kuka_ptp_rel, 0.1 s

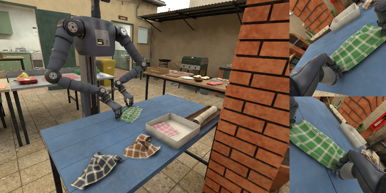R joints 5 29 -66 94 -21 -40 60, 340 -57 17, 7 4 -100, 90 43 8, 0, tips 18 40 125, 21 52 126, 6 50 125, -13 47 121, -27 49 110. L joints 27 33 -112 102 -21 -86 129, 258 146 17, 7 1 -100, -96 -28 -7, 0, tips 16 -39 124, 20 -53 126, 4 -52 126, -13 -47 122, -27 -49 110. Torso joints 923. Base. Camera 1105 -740 529, -57 75 -32, 79 62 4

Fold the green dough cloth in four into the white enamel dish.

R: PTP_REL {A1 -0.03, A2 0.48, A3 0.02, A4 1.36, A5 0.46, A6 -0.86, A7 -0.42}
L: PTP_REL {A1 0.15, A2 0.34, A3 0.17, A4 1.14, A5 0.06, A6 -0.65, A7 -0.51}
L: SET_index({index_x -0.9, index_y 0.7, index_z -0.5})
